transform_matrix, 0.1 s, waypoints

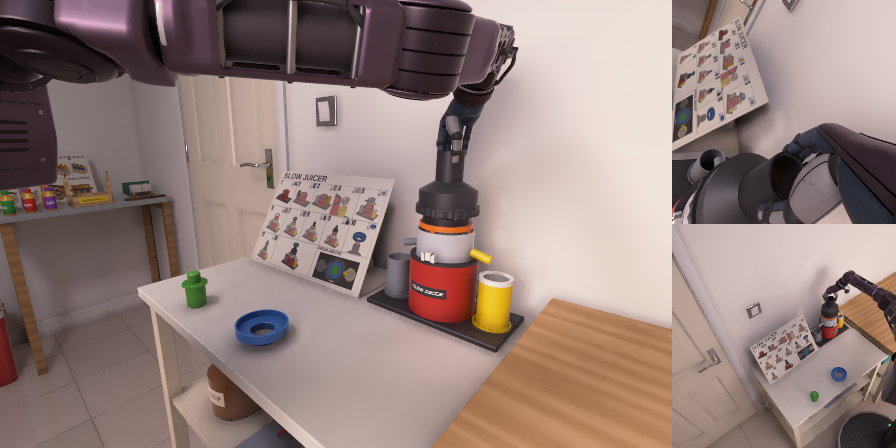R 528 -506 324, 0 0 -100, 97 26 0, 44, tips 13 12 105, 19 68 105, 3 69 105, -10 62 102, -23 63 92. Base. Camera -184 -457 367, 94 24 -24, 24 -97 -2
matrix: -0.258 0.966 0.002 0.528 0.966 0.258 0.005 -0.506 0.004 0.003 -1.000 0.324; gripper: 0.044; thumb: 0.013 0.012 0.105; index: 0.019 0.068 0.105; middle: 0.003 0.069 0.105; ring: -0.010 0.062 0.102; little: -0.023 0.063 0.092
base: 0.000 0.000 0.000

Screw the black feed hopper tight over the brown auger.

matrix: -0.243 0.970 0.001 0.528 0.970 0.243 -0.004 -0.506 -0.004 0.000 -1.000 0.313; gripper: 0.029; thumb: 0.016 0.048 0.092; index: 0.017 0.046 0.100; middle: 0.004 0.056 0.102; ring: -0.009 0.057 0.101; little: -0.023 0.064 0.092
